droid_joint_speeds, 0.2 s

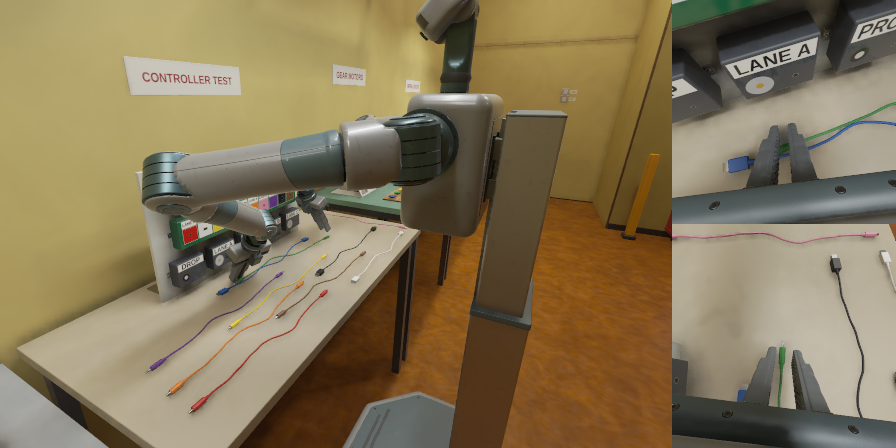R joints 87 31 -116 97 -101 93 -8, 567 -295 56, -12 -49 -87, -97 23 0, 23. L joints 83 32 -122 111 -152 58 -81, 642 139 18, 57 -10 -82, -17 -98 0, 13. Torso joints 778. Base. Camera -108 846 564, 45 -82 -35, -88 -48 1

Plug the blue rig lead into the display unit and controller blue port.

[0.00, 0.00, 0.00, 0.00, 0.00, 0.00, 0.00, 0.82, 0.04, 0.08, -0.01, 0.25, -0.04, 0.15, 0.06, 0.90, -0.002, 0.000, 0.000, 0.00]
